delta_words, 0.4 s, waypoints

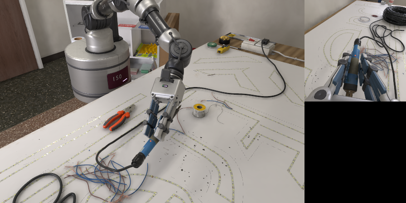R 4 446 516, -31 56 -76, -87 16 47, 25. Camera 585, 0 56 83, 100 1 0

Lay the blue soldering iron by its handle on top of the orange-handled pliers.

R left 70 up 5 away 138 tipaway 3 cw 1 tipleft 4 close 11
